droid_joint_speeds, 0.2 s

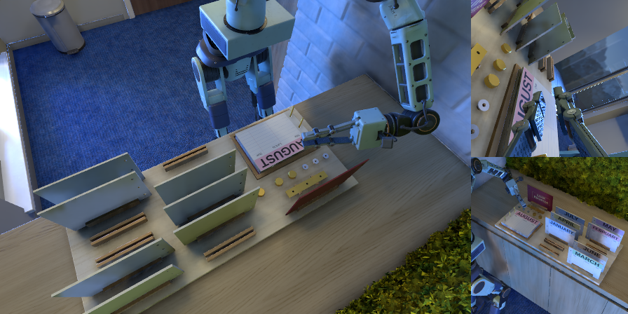R joints -30 72 -23 67 -32 98 63, 503 -65 119, -40 -89 -23, -32 -10 94, 17. Torso joints 390. Base. Camera 723 -443 687, -41 26 -87, 49 87 3

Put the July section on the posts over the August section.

[-0.05, -0.59, -0.19, 0.58, 0.00, -0.40, 0.48, 0.81, -0.003, 0.000, 0.000, 0.00]
